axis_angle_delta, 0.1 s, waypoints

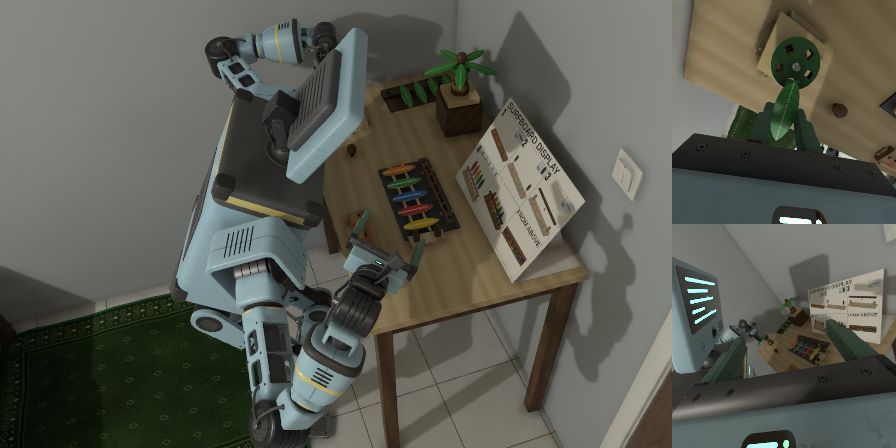R 361 -278 436, 33 94 -7, 86 -33 -39, 110. L 175 570 140, -1 -3 -100, 54 -84 2, 29. Base. Camera 373 -1097 1379, -10 66 -74, 99 4 -10

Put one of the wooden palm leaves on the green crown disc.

right position: 0.1 0.1 -0.1; rotation: -0.16 0.98 0.11 0.1
left position: 0.1 0.0 -0.2; rotation: 0.83 0.55 0.13 0.4; gripper: 0.0
base: 0.0 0.0 0.0
